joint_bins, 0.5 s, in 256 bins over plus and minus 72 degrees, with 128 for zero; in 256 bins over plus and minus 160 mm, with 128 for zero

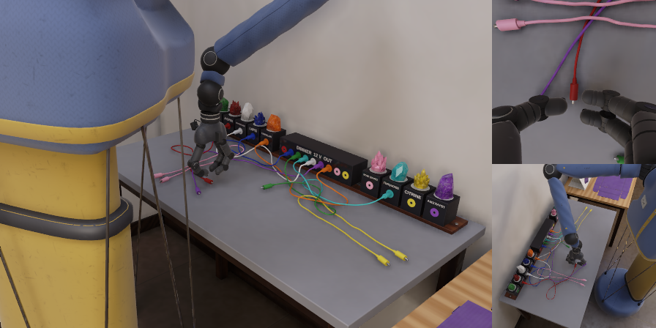R joints 83 20 -131 114 -51 -24 -154, 505 -68 37, 0 1 -100, 89 -46 0, 18, tips 0 -21 159, 15 19 160, -15 20 160. Torso joints 918. Base. Camera -837 -649 723, 86 30 -41, 34 -94 2

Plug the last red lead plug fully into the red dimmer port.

124 124 128 120 130 128 125 26 128 130 128 128 126 128 128 126 128 128 128 128 128
